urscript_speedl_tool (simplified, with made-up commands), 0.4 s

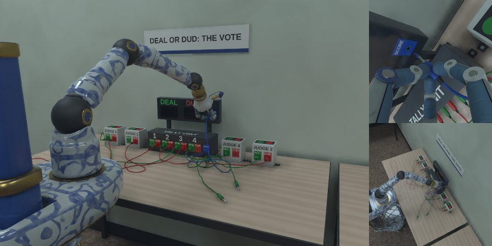R 113 290 1451, 30 74 61, -31 68 -66, 8, tips 0 -10 143, 12 6 144, -12 6 144. Base. Camera 489, 0 21 98, 100 2 0

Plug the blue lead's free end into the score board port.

speedl(in_tool([-0.010, -0.030, 0.025, -0.01, 0.24, -0.19]), a=5)
rq_move(255)
set_thumb([0.000, 0.000, 0.000])
set_index([0.000, 0.000, 0.000])
set_middle([0.000, 0.000, 0.000])
set_base([0.000, 0.000, 0.000])
